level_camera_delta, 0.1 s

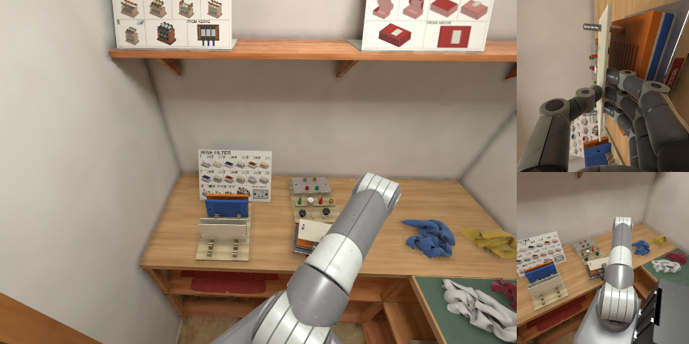R 286 874 520, 21 29 93, -6 96 -28, 0, tips 0 -12 175, 30 10 178, 0 10 178, -30 10 178. Base. Head -35 41. Camera 1853, 0 66 75, 100 0 0

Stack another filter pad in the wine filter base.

R501513500494501501500t500519490i500490496m500491496r500490496 B500500500
